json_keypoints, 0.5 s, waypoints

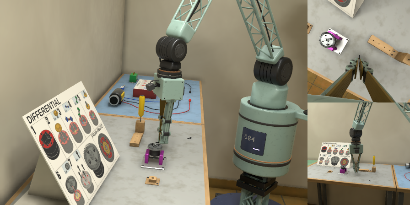R 734 -93 48, 1 0 -100, -53 -85 0, 5. Base. Camera 1839 758 584, -74 -61 -28, -65 76 7
{"arm": {"points": [732.8, -93.0, 168.4, 740.2, -82.5, 48.4, 726.8, -103.8, 48.3]}, "base": [0.0, 0.0, 0.000]}

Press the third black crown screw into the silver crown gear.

{"arm": {"points": [756.3, -60.3, 213.1, 750.9, -70.5, 93.3, 747.3, -89.8, 96.7]}, "base": [-0.3, -0.1, 0.001]}
